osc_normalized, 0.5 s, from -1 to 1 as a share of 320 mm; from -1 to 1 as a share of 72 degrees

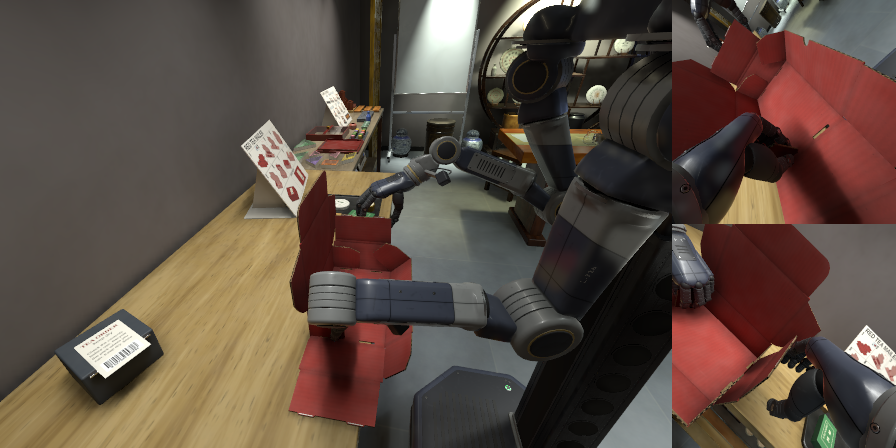R 400 -118 925, 23 7 -97, 93 27 24, 59, tips 15 11 124, 21 84 125, 4 85 125, -13 85 122, -27 88 110. L 452 170 819, 22 0 -97, -1 100 -1, 0, tips 17 -41 123, 23 -53 124, 3 -53 124, -12 -53 120, -27 -53 109. Base. Camera 334 584 1317, 21 -84 -49, -97 -22 -4

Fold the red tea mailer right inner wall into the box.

[0.030, 0.024, -0.029, 0.113, -0.171, 0.373, -0.29, 0.000, 0.000, 0.000, 0.000, 0.003, 0.000, 0.000, 0.000, 0.000, 0.000, 0.000, 0.000, 0.000, 0.000, 0.000, 0.000, 0.000, 0.000, 0.000, 0.000, 0.000, 1.00, 0.000, 0.000, 0.000, 0.000, 0.000, 0.000, 0.000, 0.000, 0.000, 0.000, 0.000, 0.000, 0.000, 0.000, 0.000, 0.000, 0.000, 0.000]
